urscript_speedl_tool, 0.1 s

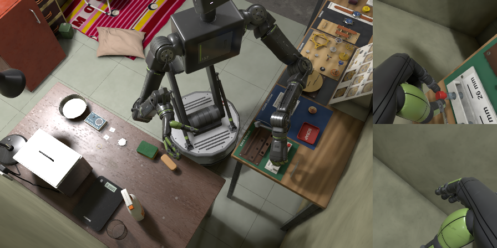R -34 1123 480, 83 7 -56, -55 -6 -83, 96, tips 15 -12 123, 21 106 124, 4 106 125, -13 107 122, -28 104 102. L 377 1471 527, 39 91 -17, 39 1 92, 4, tips 15 -33 124, 16 -59 125, 7 -45 62, -11 -43 56, -22 -42 51. Base. Camera 2338, -3 90 44, 100 3 0

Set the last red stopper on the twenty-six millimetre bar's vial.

speedl(in_tool([0.000, 0.000, 0.000, 0.00, 0.00, 0.00]), a=5) # right
rq_move(0) # right
set_thumb([0.000, 0.000, 0.000]) # right
set_index([0.000, 0.000, 0.000]) # right
set_middle([0.000, 0.000, 0.000]) # right
set_ring([0.000, 0.000, 0.000]) # right
set_little([0.000, 0.000, 0.000]) # right
speedl(in_tool([0.000, 0.000, 0.000, 0.00, 0.00, 0.00]), a=5) # left
rq_move(255) # left
set_thumb([0.000, 0.000, 0.000]) # left
set_index([0.000, 0.000, 0.000]) # left
set_middle([0.000, 0.000, 0.000]) # left
set_ring([0.000, 0.000, 0.000]) # left
set_little([0.000, 0.000, 0.000]) # left
set_base([0.000, 0.000, 0.00])
